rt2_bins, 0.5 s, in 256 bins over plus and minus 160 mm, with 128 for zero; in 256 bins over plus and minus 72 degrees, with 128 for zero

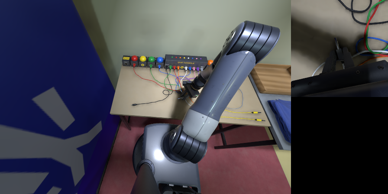R 409 -89 16, -13 31 -94, 93 37 -1, 21. Base. Head 5 62. Camera 5 158 729, 47 4 -88, 9 -100 0

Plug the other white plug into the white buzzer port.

0 128 127 125 128 128 128 207 128 128 128 128 128
